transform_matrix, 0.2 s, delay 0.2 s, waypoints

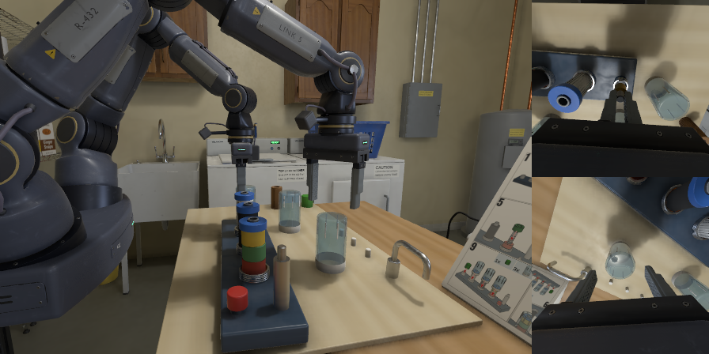R 577 -187 150, 0 0 -100, -52 85 0, 78. L 443 35 126, 0 0 -100, 14 99 0, 12. Base. Camera 315 -646 280, 27 95 -17, 96 -27 0
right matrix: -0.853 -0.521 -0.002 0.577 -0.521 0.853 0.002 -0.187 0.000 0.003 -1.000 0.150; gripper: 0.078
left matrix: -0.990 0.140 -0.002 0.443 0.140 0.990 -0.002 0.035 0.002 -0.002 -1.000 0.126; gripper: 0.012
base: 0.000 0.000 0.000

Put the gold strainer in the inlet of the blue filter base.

right matrix: -0.858 -0.513 0.010 0.578 -0.513 0.858 0.000 -0.188 -0.009 -0.005 -1.000 0.150
left matrix: -0.990 0.140 -0.002 0.445 0.140 0.990 -0.002 0.036 0.001 -0.002 -1.000 0.113; gripper: 0.000
